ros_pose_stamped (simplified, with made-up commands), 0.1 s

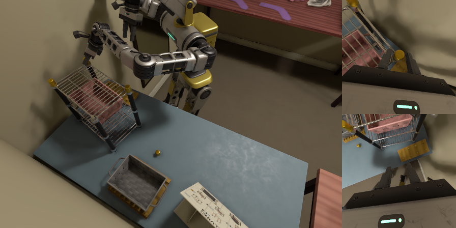R 315 -78 420, 38 17 -91, 42 -91 0, 40. L 549 -119 341, 56 -29 -77, -45 -89 0, 40. Base. Camera 505 795 986, -24 -51 -82, -89 45 -2
right_pose: {position: {x: 0.3147, y: -0.0780, z: 0.4196}, orientation: {x: -0.954, y: -0.208, z: -0.211, w: 0.045}}
right_gripper: {position: 0.0399}
left_pose: {position: {x: 0.5490, y: -0.1192, z: 0.3413}, orientation: {x: 0.916, y: -0.219, z: 0.327, w: 0.079}}
left_gripper: {position: 0.0399}
base: {forward: 0.0000, left: 0.0000, turn_left: 0.000}

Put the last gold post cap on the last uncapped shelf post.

right_pose: {position: {x: 0.3147, y: -0.0781, z: 0.4192}, orientation: {x: -0.954, y: -0.208, z: -0.211, w: 0.045}}
left_pose: {position: {x: 0.5439, y: -0.1159, z: 0.3483}, orientation: {x: 0.916, y: -0.219, z: 0.327, w: 0.079}}
